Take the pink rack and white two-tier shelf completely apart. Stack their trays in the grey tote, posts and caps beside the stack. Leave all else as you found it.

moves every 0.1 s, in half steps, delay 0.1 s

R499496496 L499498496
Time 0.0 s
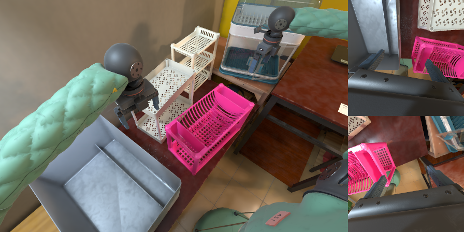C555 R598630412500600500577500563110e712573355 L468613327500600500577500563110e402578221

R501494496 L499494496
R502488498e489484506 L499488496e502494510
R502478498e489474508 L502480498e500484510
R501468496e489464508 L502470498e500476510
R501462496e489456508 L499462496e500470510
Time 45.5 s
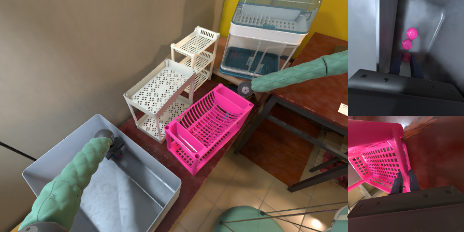C555 R572713390459583462561556556016e702602389 L411721335500600500562500578025e435591234

hold
hold
L502484498
L502464498
L502438500
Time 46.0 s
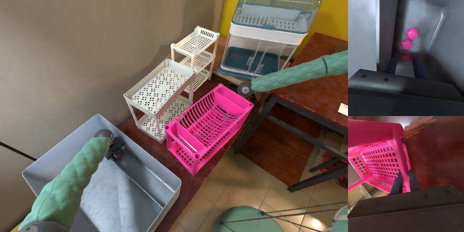C555 R572713390459583462561556556016e702602389 L411720335500600500562500578039e435591233

L502412500
L502396498
L504390499
L502388500e490454490
L502390500e492454491
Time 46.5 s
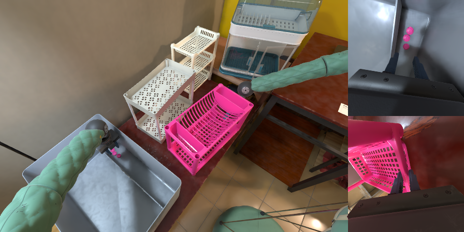C555 R572713390459583462561556556016e702602389 L412697335500600500562500579039e431579225

L502386500e494458489
L504390497e495464495
L511390502e497464494
L519392507e498466500
L533396514e500468510
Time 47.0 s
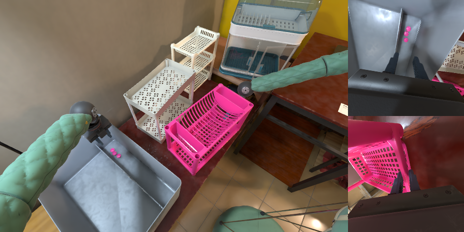C555 R572713390459583462561556556016e702602389 L412668335500600500562500579039e429566217

L549406522e500474522
L564418531e502474536
L578434537
L589446541
L595464542
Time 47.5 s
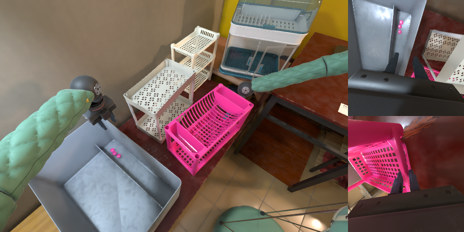C555 R572713390459583462561556556016e702602389 L426645342500600500562500579039e428557219

L595474544
L600482547
L598488546e516496580
L598492546
L598494546
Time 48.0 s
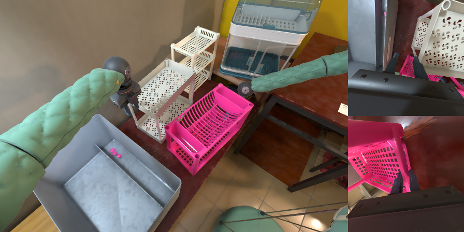C555 R572713390459583462561556556016e702602389 L452639355500600500562500579039e431555233

L600498545
L598496546
L598496546e529506584
Re486506500 L598494546e534502587
L598494546e538502589
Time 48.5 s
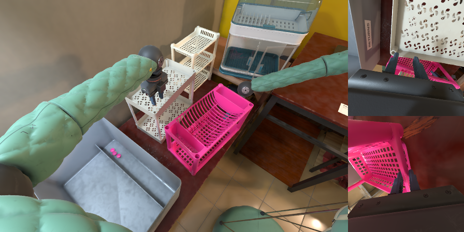C555 R572713390459583462561556556016e702601389 L478638368500600500562500579039e436555252

L600496545
L598494546
L598494546
L595496544
L600496545e556508585
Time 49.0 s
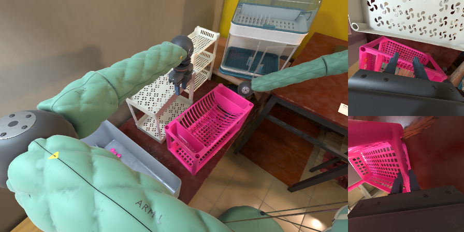C555 R572713391459583462561556556016e702601390 L504638382500600500562501579039e446555272

L595496544e557508581
L593498544e561512581
L595502542e565518578
L597506544e571518581
L595512542
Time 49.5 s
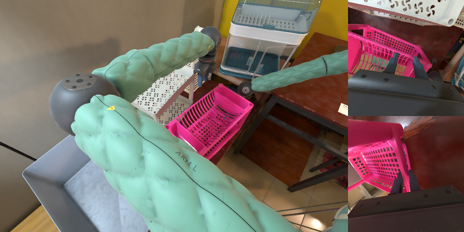C555 R572713391458583462561556556016e702601390 L531638395500600500562501579039e461555293

L591520543
L586536539
L568548530
L539556515
L515552505
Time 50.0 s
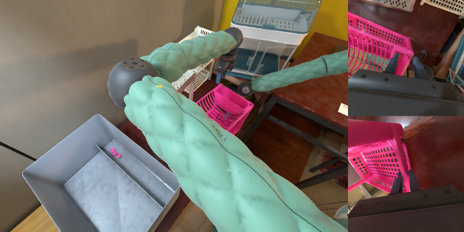C555 R572713391458583462561556556016e702601390 L555647407500600499562501579039e478562310

L504542499
L500522498
L499508496
hold
hold
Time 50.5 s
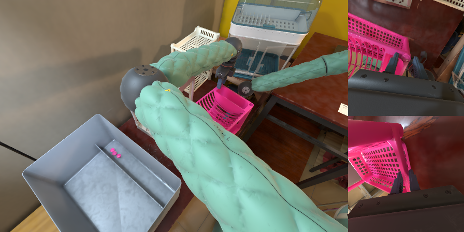C555 R573713391458583462561556556016e702601390 L557656408500600500562500579039e481567312

L500500498500500498461
L498500498
hold
L498500498
hold
L498498498
L498490498
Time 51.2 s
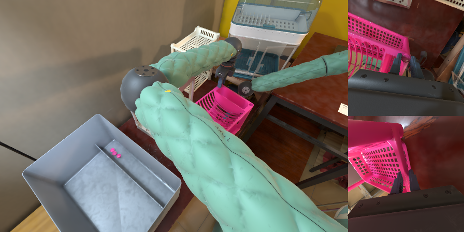C555 R572713391458583462561556555016e702602390 L557656408500600499562500579024e481568312

L498478498
L495460497
L490442492
L472438479
L448436469
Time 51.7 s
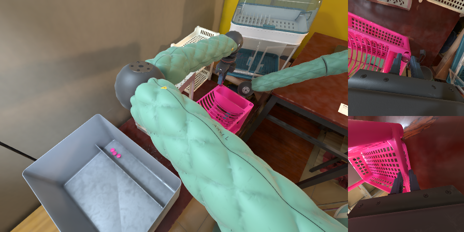C555 R572713391458583462561556556016e702601390 L555648407500600500562500578024e479564311

L423448457500500500500e452474460
R499498496 L410462449
L407476446
L405488444
L401490447
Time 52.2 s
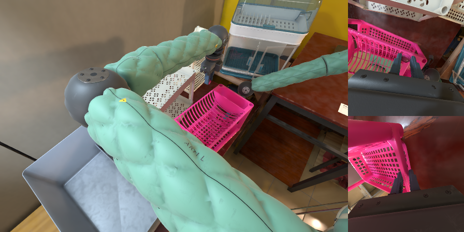C555 R573713390458583462561556555016e702601389 L533638395500600500562500578024e463556296

L403494446
Re486510502 L405496444e454500437
L405498444e455498433
Re490516500 L403498444
L403500444
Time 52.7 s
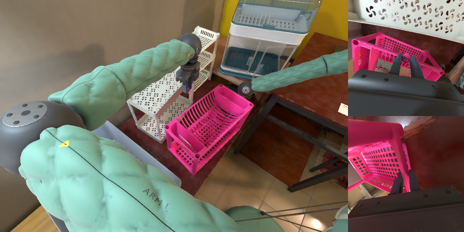C555 R573713390458583462561556555016e702601390 L507637380500600500562500579024e447554274

L405500444
L403498444e470500436
L403500444
L403498444
L403498444
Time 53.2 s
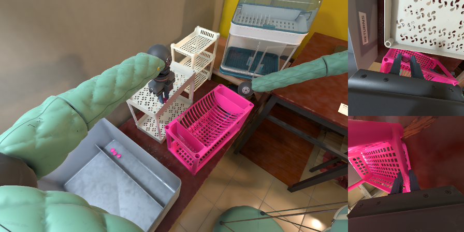C555 R573713390458583462561556556016e702602389 L480638366500600500562500578024e436554252

L405498444
L405498446e484504442
L405500446e489500447
L405504446
L407510446
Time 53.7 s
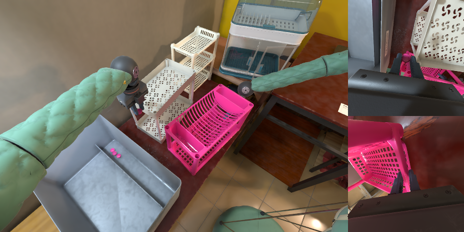C555 R572713390458583462561556556016e702602389 L454639351500600500562500578024e430554231

L408510449
L409526447e494514467
L414538450500500502500e497514474
L421552455
L432570461
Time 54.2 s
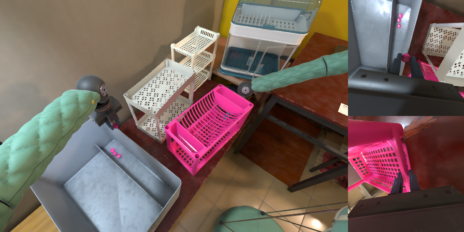C555 R572713390458583462561556556016e702602389 L429646337500600500562500578024e428556215

L446582469
L466594478
L481600487e504540536
L493606493e506540546
L500604498
